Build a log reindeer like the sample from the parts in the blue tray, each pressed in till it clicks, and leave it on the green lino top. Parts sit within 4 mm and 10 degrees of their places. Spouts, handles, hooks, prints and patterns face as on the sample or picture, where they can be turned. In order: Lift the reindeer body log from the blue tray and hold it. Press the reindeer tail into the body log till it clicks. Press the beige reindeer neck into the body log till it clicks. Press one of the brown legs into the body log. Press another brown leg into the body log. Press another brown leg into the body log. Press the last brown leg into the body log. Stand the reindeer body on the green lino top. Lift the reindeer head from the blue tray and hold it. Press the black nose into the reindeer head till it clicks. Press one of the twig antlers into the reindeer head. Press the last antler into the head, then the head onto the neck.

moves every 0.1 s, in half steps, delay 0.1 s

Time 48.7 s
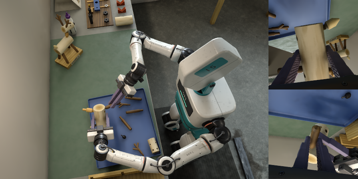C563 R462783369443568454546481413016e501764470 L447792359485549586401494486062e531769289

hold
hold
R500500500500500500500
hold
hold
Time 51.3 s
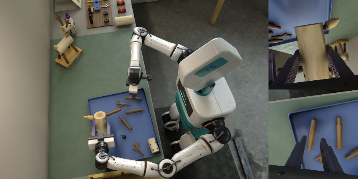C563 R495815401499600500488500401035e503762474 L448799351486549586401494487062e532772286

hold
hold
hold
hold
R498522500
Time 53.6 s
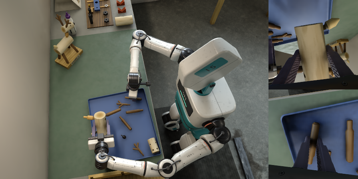C563 R494830401500600500488500401016e503769475 L448800351486549586401494487062e532772286

R502442499498500500500 L500500498498500501500
R509420482494498501500e499460494 L503498497495498503500
R515412463487494501500 L505498497493496504500
R525412440479490503500 L507498496488496507500
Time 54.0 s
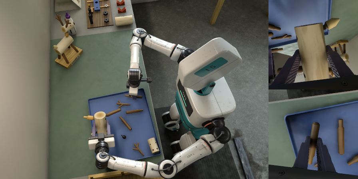C563 R496814397499600495490495401016e502762474 L448800351484551584401492486062e534771283

R528422427472488504500 L510500492485494511500
R523428415470486503500 L513498491483494512500
R512436410468486503500 L511498488481494512500
R490452407464486504500 L511498488480492514500
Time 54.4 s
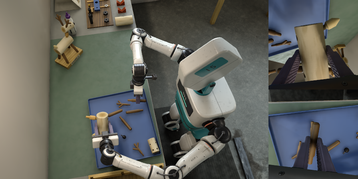C563 R501800382498597477499477403016e501758470 L450800349476559577403483483062e538768277

R469468408464484506500e492514484 L511500490480492514500
R451484412466484506500 L511498490481492512500
R442496418468486505500 L511498490481494510500
R444500435472490504500 L508498492486496509500
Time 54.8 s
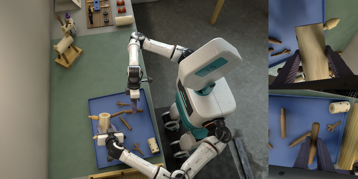C563 R493794362499588453511453412016e499761464 L452800347465567566406471480062e543763271

R453500456481494504500 L505498495490498506500
R457498475 L503498497495498503500
R462498487496500501500
R476500496
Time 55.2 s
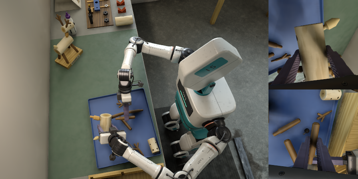C563 R483793353501582443515444419016e497766460 L453800346461570560408466481062e545759270

R492500500500500500500
hold
hold
R497496497
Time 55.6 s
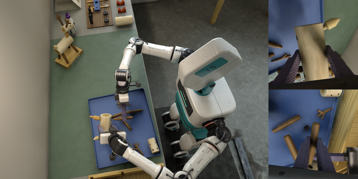C563 R481793353501582443515443419016e497766459 L453800346461570560408466481062e545759270

R491492494500502498500
R491494496
R492498498
R494498501 L502498500500500502500
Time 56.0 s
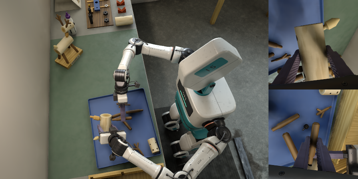C563 R479792352501582443514443419016e497766458 L453800346462570560408466481062e545759270

R494498501
R492498500
R490500498
R494500499
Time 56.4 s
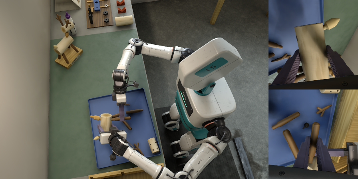C563 R477792352501582443514443419016e497766457 L454800346461570560408465481062e546759269

hold
hold
R490498500 L501500502
R480498499500502502500 L505500503500502500500
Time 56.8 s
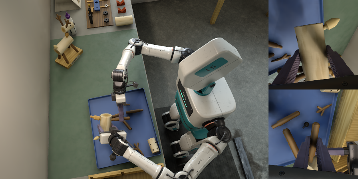C563 R477792352501582443514443419016e496766457 L454800346461570560408465481062e546759269

R477498501 L511502505500504500500
R475496502499504504500 L518504509498508500500
R468496503498508508500 L526504512498512500500
R462494503498510508500 L531506516498514501500
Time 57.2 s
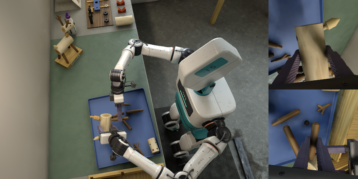C563 R475792352502582443515443419016e496766456 L453800346461570560408465480062e546759269

R462494505498510508500 L533506516
hold
hold
hold
R475496502499506506500 L515504508498508500500
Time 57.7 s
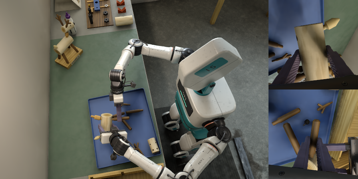C563 R474792352501582443515443419016e496766456 L454799346461569560408465481062e546759269

R484498500499504504500 L503502503500504498500
R494500499500502502500 L498502500500502498500
R505500497500500500500 L495500497500498500500
hold
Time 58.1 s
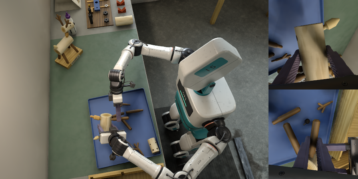C563 R473792352501582443514443419016e496766455 L453800346461570561408465481062e545759270

hold
L495498497
R506500499
R506500499500498500510
R504500499500498500509 L499498498
R502498500 L500498500
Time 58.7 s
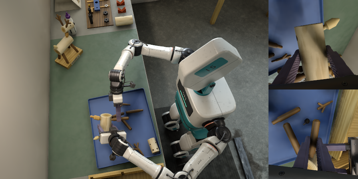C563 R474792352501582443514443419016e496766455 L453800346461570560408465481062e545759270

R502498500500500500500
hold
hold
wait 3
R500478516
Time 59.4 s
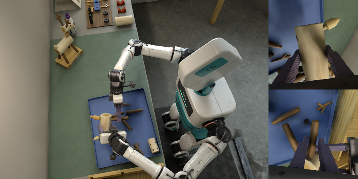C563 R474792352501582443514443419025e496766455 L453800346461570560408465480062e546759269

R502456533 L502498499500502502500
R515462541508500500500 L513488491496510509500
R530486536516500500500 L521480482489518518500
R539506528520500501500 L527474476486522523500
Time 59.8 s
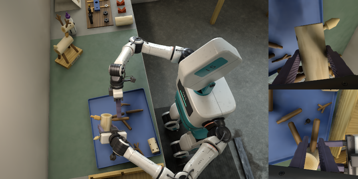C563 R476785358501584446514447417025e497761458 L455798345460569560409460486062e548759267

R539518524522500501510 L531472475486522525500
R538526524523500499500 L531472475486522525500
R536528523523498499500e502480492 L530472477488524526500
R531534524523498499500e500484490 L530472477488524526500
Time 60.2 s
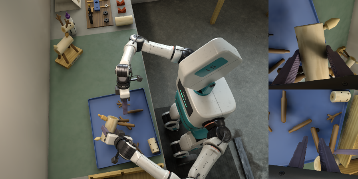C563 R483789363500591459514459410036e498759458 L461793340457568559417445503062e554758263

R527538525523500499500 L530472477486524525500
R524544527522500501500 L528472476485524527500
R520546528522500501500 L528472476485524527500
R516552529525500500500 L530472477486524525500
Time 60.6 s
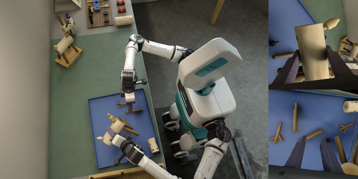C563 R489797369500597475515475404035e498757456 L467787335455566560432431524062e561759257

R513556530523498499500 L530472478486522525500
R511554530521498499500 L528476478488522524500
R510548527518500500500 L526476479489520522500
R507538520516500502500 L520482484490516516500
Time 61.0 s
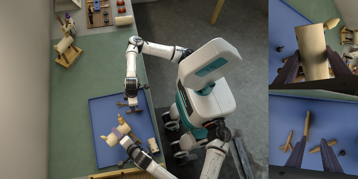C563 R492810376500600493516493401035e497759453 L474781329452563561454423544062e570761253

R505526514512500501500 L513486489493510511500
R502512509 L507492496497506505500
L502496499500502502500
R500500500
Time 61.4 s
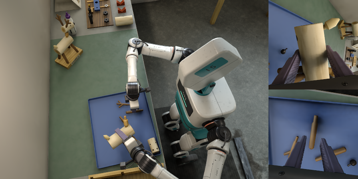C563 R493815378500600500515500401035e496760452 L477779327452562562463422550062e572761252

L500500500
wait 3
L500500500
hold
hold
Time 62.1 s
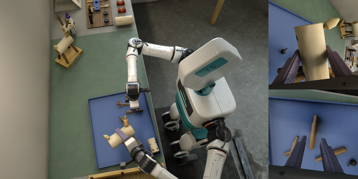C563 R493815378500600500515500401035e496760452 L476779327452562562463422550062e572761252

hold
R500524500
R500546500
R500552500
R500546500
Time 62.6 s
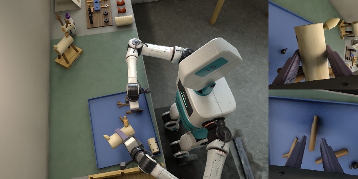C563 R493820378500600500516500401035e496762453 L476779327452562562463422550062e572761252

R500540500
R500534500
R500522500
R500510500
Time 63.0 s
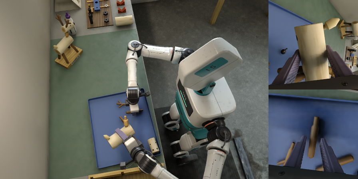C563 R493829378500600500515500401035e496767453 L476779327452562562463422550062e572761252

hold
hold
R500500500500500500465
hold
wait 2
